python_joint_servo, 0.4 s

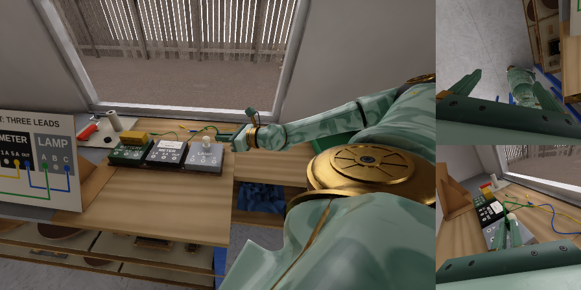R joints 79 107 -105 125 -52 -21 -36, 445 -455 126, 93 13 -35, 13 -99 -3, 9. L joints 139 54 -104 97 163 -133 92, 468 310 348, 0 0 -100, 0 -100 0, 110. Torso joints 269. Base. Head -52 41. Camera 147 -66 512, 47 -59 -65, -79 -62 0
right.servo_j([1.373, 1.869, -1.841, 2.188, -0.915, -0.362, -0.629])
right.gripper.move(0.009)
left.servo_j([2.428, 0.950, -1.808, 1.693, 2.853, -2.325, 1.613])
left.gripper.move(0.110)
torso.move(0.269)
base.move(0.000, 0.000, 0.000)
head.move(-0.903, 0.713)

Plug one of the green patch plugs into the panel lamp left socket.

right.servo_j([1.303, 1.647, -1.877, 2.357, -0.361, -1.079, -0.809])
right.gripper.move(0.000)
